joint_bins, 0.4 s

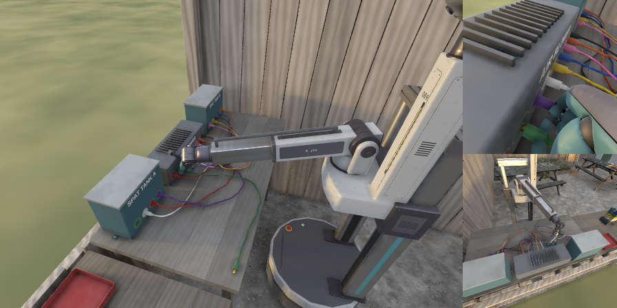R joints -12 81 236 -35 -71 124, 833 58 39, 42 13 -90, -6 -98 -17, 0, tips 17 36 104, 19 59 103, 7 32 69, -8 28 63, -17 31 56. Torso joints 662. Base. Camera 398 921 902, 15 -77 -62, -98 -21 2

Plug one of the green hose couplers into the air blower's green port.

128 128 140 128 127 129 1 128 128 128 128 128 128 128 128 128 128 128 128 128 128 128 128 128 128 128
